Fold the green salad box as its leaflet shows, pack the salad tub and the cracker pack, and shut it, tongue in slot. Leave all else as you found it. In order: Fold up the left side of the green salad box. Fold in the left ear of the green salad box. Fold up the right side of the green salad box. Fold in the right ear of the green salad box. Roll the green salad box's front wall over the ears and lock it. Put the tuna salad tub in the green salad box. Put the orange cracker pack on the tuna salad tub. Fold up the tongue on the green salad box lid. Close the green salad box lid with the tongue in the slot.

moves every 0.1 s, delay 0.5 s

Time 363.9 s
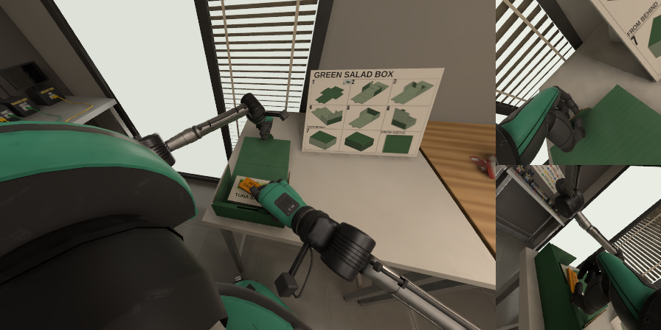C546 R501595303478583550439448559000t518535602i519558607m506543574r490540566l478539560e592576210 L511607391500600502460502408000t518464606i519448608m507455563r490458556l478458551e430564320 E541542

L497470482511498495500
L497471480511498495500
L497473479511499496500
L497476479510499496500
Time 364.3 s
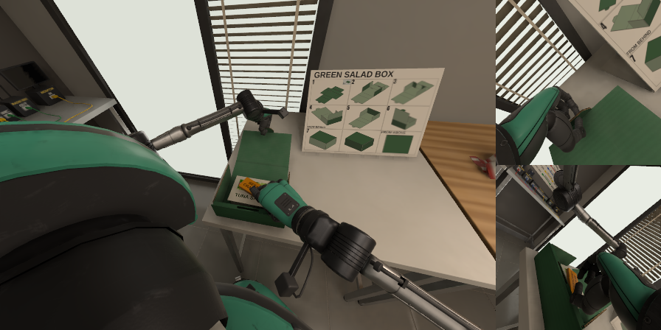C546 R501595303478584550439448559001t518535602i519558607m506543574r490540566l478539560e592576210 L511596388506599516463517409000t518464606i519448608m507455563r490458556l478458551e422561318 E541542

L496478479510499496500e484473496
L496481480509499497500
Rt503491504 L498488487
hold
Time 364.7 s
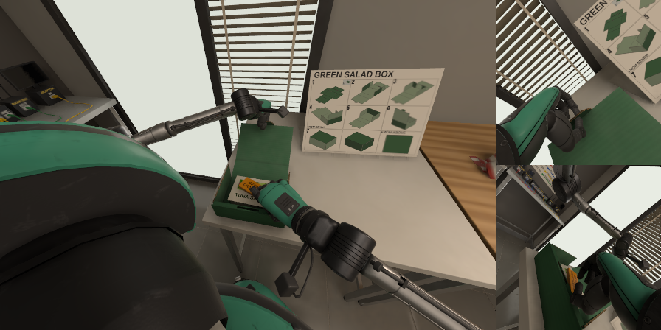C546 R502595303478583550439448559001t518535602i519558607m506543574r490540566l478539560e592576210 L509584382512594532467535412000t518464606i519448608m507455563r490458556l478458551e414554316 E541542

L501500500500500500500
L501501500
hold
hold
